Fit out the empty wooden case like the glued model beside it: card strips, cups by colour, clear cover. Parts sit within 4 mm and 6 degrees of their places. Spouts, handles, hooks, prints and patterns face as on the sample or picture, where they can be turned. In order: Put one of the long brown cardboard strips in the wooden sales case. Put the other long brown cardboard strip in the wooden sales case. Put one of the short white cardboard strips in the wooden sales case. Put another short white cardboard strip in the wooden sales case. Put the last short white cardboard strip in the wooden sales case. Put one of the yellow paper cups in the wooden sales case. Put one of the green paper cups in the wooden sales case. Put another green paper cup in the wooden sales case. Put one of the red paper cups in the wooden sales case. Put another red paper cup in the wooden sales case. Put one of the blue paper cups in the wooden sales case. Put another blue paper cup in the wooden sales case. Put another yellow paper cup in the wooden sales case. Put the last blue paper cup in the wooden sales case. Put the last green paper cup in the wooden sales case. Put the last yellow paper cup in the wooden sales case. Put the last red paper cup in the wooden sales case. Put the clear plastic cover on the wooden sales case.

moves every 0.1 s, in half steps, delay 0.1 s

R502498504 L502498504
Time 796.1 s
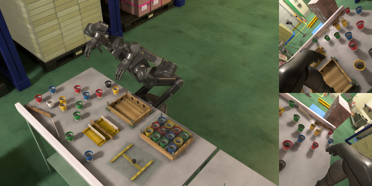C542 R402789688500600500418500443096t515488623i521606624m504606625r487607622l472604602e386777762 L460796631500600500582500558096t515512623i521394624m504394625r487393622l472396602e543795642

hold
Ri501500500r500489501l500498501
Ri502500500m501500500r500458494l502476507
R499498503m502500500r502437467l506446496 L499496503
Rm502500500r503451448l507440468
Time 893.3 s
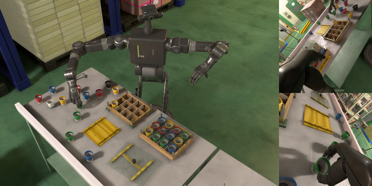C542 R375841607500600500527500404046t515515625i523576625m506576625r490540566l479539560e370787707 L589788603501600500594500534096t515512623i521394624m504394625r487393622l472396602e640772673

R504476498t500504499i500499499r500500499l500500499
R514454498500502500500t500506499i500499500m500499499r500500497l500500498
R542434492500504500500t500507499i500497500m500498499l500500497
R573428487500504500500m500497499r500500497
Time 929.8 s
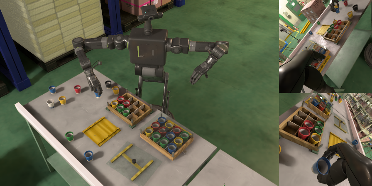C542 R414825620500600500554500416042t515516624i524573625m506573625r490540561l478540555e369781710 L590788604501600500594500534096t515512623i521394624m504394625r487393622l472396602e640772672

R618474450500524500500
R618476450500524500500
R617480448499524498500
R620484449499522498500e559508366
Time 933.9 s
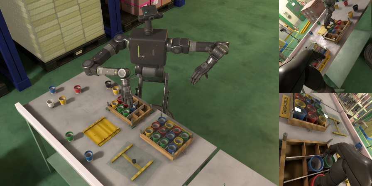C542 R468831596499600501514501401058t515510624i524583625m506583625r490541565l479539559e395795654 L590788603500600500594500534096t515512623i521394624m504394625r487393622l472396602e640772673

R379482548r500499501
R377490548500496500500e425472612
R378492546
R380494545
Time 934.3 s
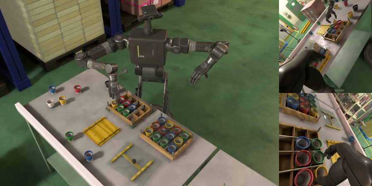C542 R445828604499600500517500401058t515510624i524583625m506583625r490540566l479539559e380790673 L590788603500600500594500534096t515512623i521394624m504394625r487393622l472396602e640772673

R378496546500498500500
R378498546500496500500
R378498546
R378500546
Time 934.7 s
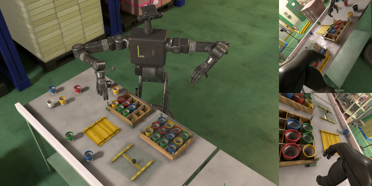C542 R423827613499600500518500402058t515510624i524583625m506583625r490540566l479539559e371785696 L590788603500600500594500534096t515512623i521394624m504394625r487393622l472396602e640772673

R380500545500498500500
R379502543500496500500
R377502544
R377502544
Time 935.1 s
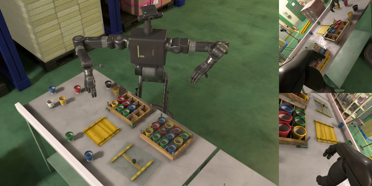C542 R401827621500600500520500402058t515510624i524583625m506583625r490540566l479539559e369779717 L590788604500600500594500534096t515512623i521394624m504394625r487393622l472396602e640772673

R378502546500498500500
R378504546500496500500
R380504545
R379504543500496500500
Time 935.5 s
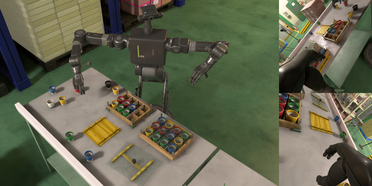C542 R378828630500600499522499402058t515510624i524583625m506583625r490540566l479539559e371773729 L589788604500600500594500534096t515512623i521394624m504394625r487393622l472396602e640772672

R381504542e504500520
R379504543
R379504543501496502500
R380506545
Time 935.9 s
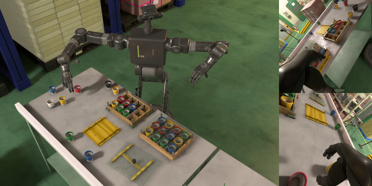C542 R356829639501600499523499403058t515510624i524583625m506583625r490540566l479539559e372772734 L589788604500600500594500534096t515512623i521394624m504394625r487393622l472396602e640772673

R381506542500496500500
R381506542500496500500
R381506542
R381508542501498502500
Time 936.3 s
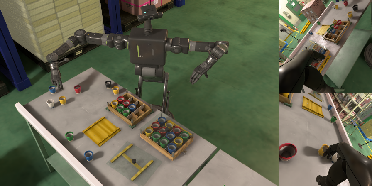C542 R333830647501600499526499403058t515510624i524583625m506583625r490540566l479539559e371774730 L589788604500600500594500534096t515512623i521394624m504394625r487393622l472396602e640772673

R394510538501498502500
R415512531
R447508519
R475504509
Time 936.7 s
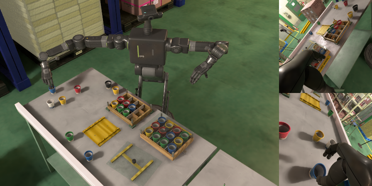C542 R315832654501600499527499404058t515510624i524583625m506583625r490540566l479539559e369778719 L589788604501600500594500534096t515512623i521394624m504394625r487393622l472396602e640772673

hold
hold
hold
hold
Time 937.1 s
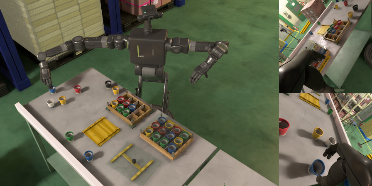C542 R313833655500600499527499404058t515510624i524583625m506583625r490540566l479539559e369779715 L589788604501600500594500534096t515512623i521394624m504394625r487393622l472396602e640772673

hold
R501498497
R503498497
hold
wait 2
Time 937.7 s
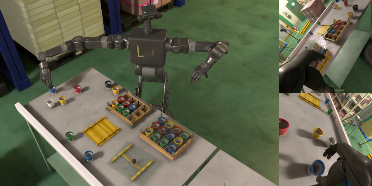C542 R313833654500600499527499404058t515510624i524583625m506583625r490540566l479539559e369779715 L589788604501600500594500534096t515512623i521394624m504394625r487393622l472396602e640772673

R502512499
R501528497502498499500
R501538497
R501534497t500503500i500497500m500497500
R502526499501500502500t500506500i500495500m500495500
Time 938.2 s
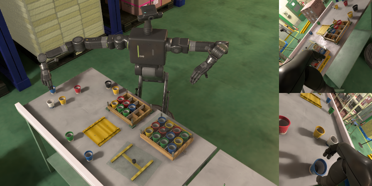C542 R313837654501600500527500404058t515510624i524583625m506583625r490540566l479539559e369781713 L589788604501600500594500534096t515512623i521394624m504394625r487393622l472396602e640772673

R502518499i500495500m500495500
R502510499t500505500i500495500m500495500
Rt500504500i500495500m500495500
Rt500499500i500495500m500495500
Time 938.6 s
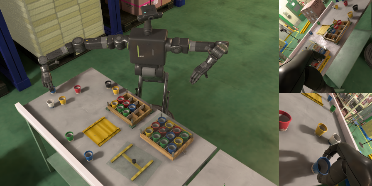C542 R313841654500600500527500404046t515516624i524577625m506577625r490540566l479539559e369782713 L589788604501600500594500534096t515512623i521394624m504394625r487393622l472396602e640772673

R502494499t500501500i500499500m500499500
R506476499500498500500t500506500i500499500r500501498l500500499
R516454497500494500500r500500497l501500497
R546434490500490500500t500507499i500498499m500498499r500500497
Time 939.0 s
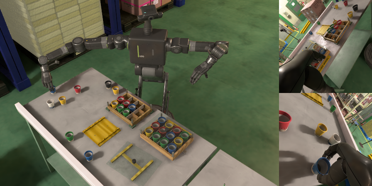C542 R314840654500600500528500404045t515516625i524575625m506575625r490540565l479539559e369781714 L589788604501600500594500534096t515512623i521394624m504394625r487393622l472396602e640772673

R578428483500486500500i499496499m500496499r500500497l501500497
R603434480500484500500l500501498
R614446480500482500500r500501498
R621460477499482498500e510486557
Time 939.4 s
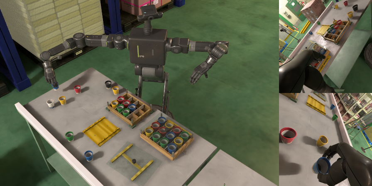C542 R325828652499600500535500406042t515518624i524575625m506575625r490540561l479540555e370776725 L589788604501600500594499534096t515512623i521394624m504394625r487393622l472396602e640772673

R623468476499482498500e511490543
R625474475499482498500
R623476476502482499500
R626478474499482498500
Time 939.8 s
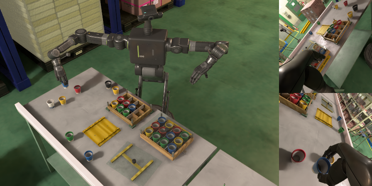C542 R347822648499600500546500411042t515518624i523575625m506574625r490541560l479540555e372773734 L589788604501600500594499534096t515512623i521394624m504394625r487393622l472396602e640772672

R625482475499482498500
R626484474499482498500
R625486475502482499500
R625488475502482499500
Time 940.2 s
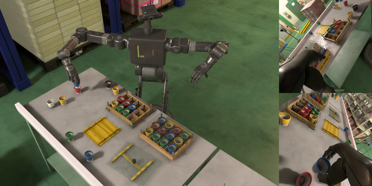C542 R371818644499600500556500417041t515518624i523574625m506574625r490541560l479540555e373772736 L589788604501600500594500534096t515512623i521394624m504394625r487393622l472396602e640772672

R625490475499482498500
R626490474499482498500
R623490476499482498500
R625492475500482500500
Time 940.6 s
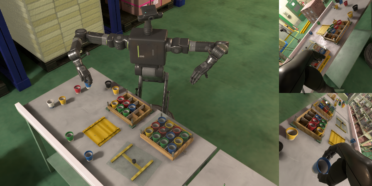C542 R394816639500600500565500424041t515518624i523574625m506574625r490541560l479540555e371773732 L589788604501600500594500534096t515512623i521394624m504394625r487393622l472396602e640772672

R625494475499482498500
R625496475499484498500
R625498477499482498500e493522411
R625500477500482500500e500520397
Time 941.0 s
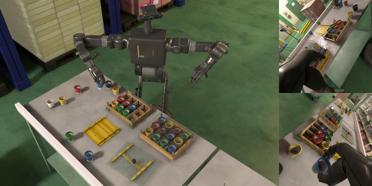C542 R417815635500600500573500432041t515518624i523574625m506574625r490541560l479540555e369777720 L590788604501600500594500534096t515512623i521394624m504394625r487393622l472396602e640772672

R625504477500482500500e507520387
R623510476500484500500e515522382
R621518477499482498500
R617528476499482498500
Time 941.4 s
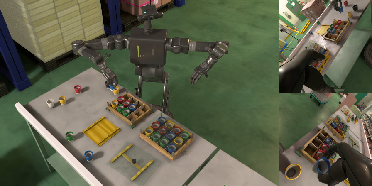C542 R441816630499600500580501440041t515518624i523574625m506574625r490541560l479540555e370781700 L590788604501600500594500534096t515512623i521394624m504394625r487393622l472396602e640772673

R606540481499484498500
R578548487500488500500
R547548492500490500500
R518532496
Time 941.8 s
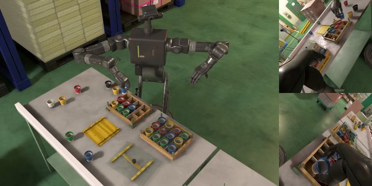C542 R461823626500600500586500449041t515518624i523574625m506574625r490541560l479540555e376787680 L590788603500600500594500534096t515512623i521394624m504394625r487393622l472396602e640772672

hold
hold
hold
hold
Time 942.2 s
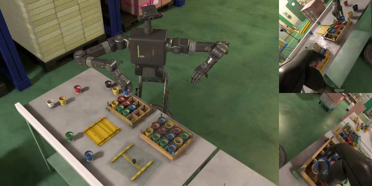C542 R463827626499600500587501451041t515518624i523574625m506574625r490541560l479540555e377789678 L590788603500600500594500534096t515512623i521394624m504394625r487393622l472396602e640772672

hold
hold
R496500502
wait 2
R496498500
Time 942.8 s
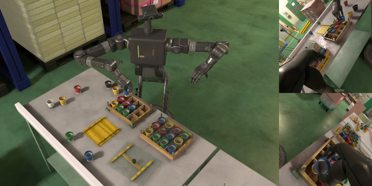C542 R463827626500600500587500451041t515518624i523574625m506574625r490541560l479540555e377789678 L590788603500600500594500534096t515512623i521394624m504394625r487393622l472396602e640772672

hold
hold
R498514501t501505500i501498500r500501499l500500499
R498530501499500498500
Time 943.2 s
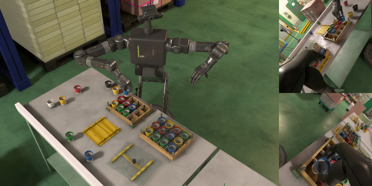C542 R463827626500600500587500451041t515518624i523574625m506574625r490541560l479540555e377789679 L590788603500600500594500534096t515512623i521394624m504394625r487393622l472396602e640772672

R498544501
R498546501
R498540501
R498532501t501503500m500498500
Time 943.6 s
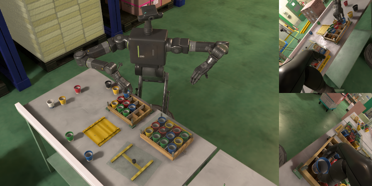C542 R463834626500600500587500451041t515519625i524575625m506574625r490542560l478540554e377792680 L590788603500600500594500534096t515512623i521394624m504394625r487393622l472396602e640772672

R498522501t500501500i500499500m500499500
R498516501t500499500i500501500m500501500
Rt500499500i500502500m500502500
R500504500t500498500i500502500m500502500
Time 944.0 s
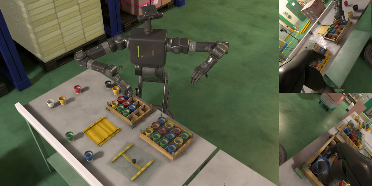C542 R463839626500600500587500451042t516518625i525575625m506575625r490542560l478540554e377794681 L590788603500600500594500534096t515512623i521394624m504394625r487393622l472396602e640772672

Rt500498500i500503500m500503500
Rt500495500i500505500m500506500r500500501l500500501
Rt500494500i500506500m500506500r500499503l500500502
R498494501i499504500r500499505l500500503
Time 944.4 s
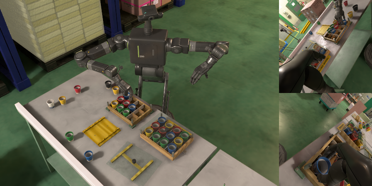C542 R463839626500600500587500451049t515515625i525579625m506579625r490542560l478540554e377794680 L590788603500600500594500534096t515512623i521394624m504394625r487393622l472396602e640772672

R496478502r500499504e497484499
R489458500500502500500l500500502
R455452498500510500500r500500502
R416456498500516500500l500500501
